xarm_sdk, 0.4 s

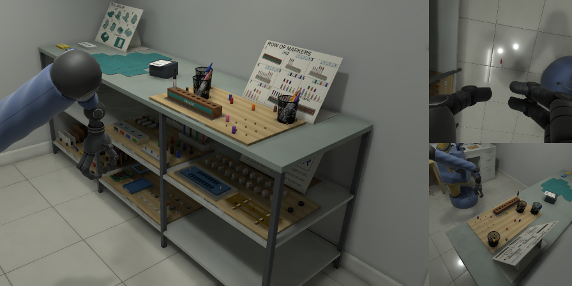R 357 -639 649, 0 0 -100, -67 74 0, 28, tips 0 -26 159, 15 25 160, -15 25 160. Base. Camera -1059 -903 1462, 90 -11 -43, -10 -99 4
arm.set_servo_cartesian([356.8, -639.2, 649.0, 179.8, -0.1, -138.1])
arm.set_gripper_position(158)
arm.move_thumb(0.0, -26.1, 158.6)
arm.move_index(15.2, 24.6, 160.2)
arm.move_middle(-15.2, 24.7, 160.3)
base.move(0.0, 0.0, 0.0)

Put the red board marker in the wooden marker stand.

arm.set_servo_cartesian([356.8, -639.3, 633.3, 179.8, -0.2, -138.1])
arm.set_gripper_position(159)
arm.move_thumb(0.0, -26.1, 158.7)
arm.move_index(15.2, 24.8, 160.4)
arm.move_middle(-15.2, 24.7, 160.4)
